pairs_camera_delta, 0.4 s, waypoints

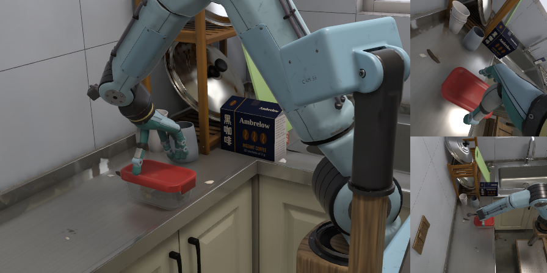R -108 57 1287, 3 95 31, 56 -27 78, 96, tips 15 -20 118, 20 107 124, 4 110 123, -13 109 120, -28 99 105. Camera 582, -3 -94 -34

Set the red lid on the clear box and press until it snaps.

position x=+17 y=-67 z=-42 rotation rx=+10.3 ry=-4.4 rz=+11.1 grip=-1 thumb thumb_x=+0 thumb_y=+2 thumb_z=+1 index index_x=+1 index_y=+6 index_z=-3 middle middle_x=+0 middle_y=+2 middle_z=-1 ring ring_x=+0 ring_y=+3 ring_z=-1 little little_x=-1 little_y=+10 little_z=-6
